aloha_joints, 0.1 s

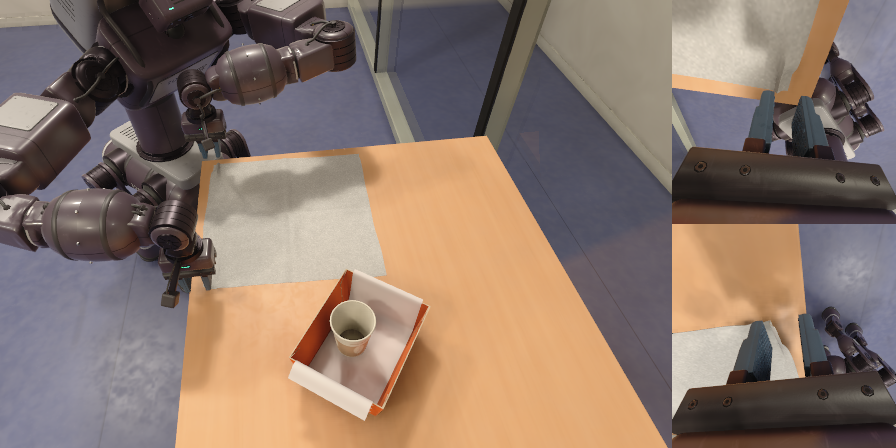R joints 84 89 -40 104 -92 89 83, 719 -385 31, 0 0 -100, -71 -71 1, 30. L joints 136 29 -81 123 92 -85 79, 464 -108 61, 0 0 -100, -71 -70 0, 21. Torso joints 50. Camera 1239 -607 779, -39 52 -76, 80 60 0
[2.365, 0.500, -1.417, 2.147, 1.598, -1.488, 1.370, 0.23, 1.459, 1.555, -0.695, 1.821, -1.604, 1.561, 1.441, 0.32, 0.050]

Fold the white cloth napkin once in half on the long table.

[2.365, 0.500, -1.418, 2.148, 1.598, -1.488, 1.370, 0.23, 1.521, 1.526, -0.686, 1.815, -1.595, 1.630, 1.467, 0.22, 0.050]
